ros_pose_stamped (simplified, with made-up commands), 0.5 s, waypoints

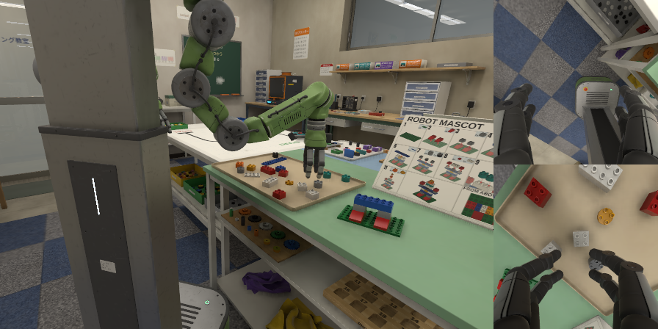R 258 -491 78, -1 -1 -100, 98 17 -1, 41, tips 18 -29 147, 18 28 147, -18 29 147, -18 -29 147. L 397 230 157, 0 0 -100, 0 -100 0, 126, tips 18 74 147, 18 -74 147, -18 -74 147, -18 74 147. Base. Camera -630 -495 369, 92 25 -30, 27 -96 1
right_pose: {position: {x: 0.2576, y: -0.4914, z: 0.0781}, orientation: {x: 0.642, y: 0.766, z: -0.006, w: 0.001}}
right_gripper: {position: 0.0415}
right_thumb: {thumb_x: 0.0182, thumb_y: -0.0291, thumb_z: 0.1466}
right_index: {index_x: 0.0184, index_y: 0.0283, index_z: 0.1466}
right_middle: {middle_x: -0.0184, middle_y: 0.0288, middle_z: 0.1467}
right_ring: {ring_x: -0.0184, ring_y: -0.0287, ring_z: 0.1466}
left_pose: {position: {x: 0.3967, y: 0.2299, z: 0.1565}, orientation: {x: -1.000, y: 0.000, z: 0.000, w: 0.001}}
left_gripper: {position: 0.1261}
left_thumb: {thumb_x: 0.0184, thumb_y: 0.0740, thumb_z: 0.1466}
left_index: {index_x: 0.0184, index_y: -0.0741, index_z: 0.1465}
left_middle: {middle_x: -0.0184, middle_y: -0.0741, middle_z: 0.1465}
left_ring: {ring_x: -0.0184, ring_y: 0.0741, ring_z: 0.1465}
base: {forward: 0.0000, left: 0.0000, turn_left: 0.000}

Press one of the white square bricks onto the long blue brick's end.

right_pose: {position: {x: 0.2692, y: -0.4787, z: 0.0734}, orientation: {x: 0.631, y: 0.775, z: -0.004, w: -0.002}}
right_gripper: {position: 0.0419}
right_thumb: {thumb_x: 0.0182, thumb_y: -0.0289, thumb_z: 0.1466}
right_middle: {middle_x: -0.0184, middle_y: 0.0286, middle_z: 0.1467}
right_ring: {ring_x: -0.0184, ring_y: -0.0279, ring_z: 0.1466}
left_pose: {position: {x: 0.3966, y: 0.2297, z: 0.1565}, orientation: {x: -1.000, y: 0.000, z: 0.000, w: 0.000}}
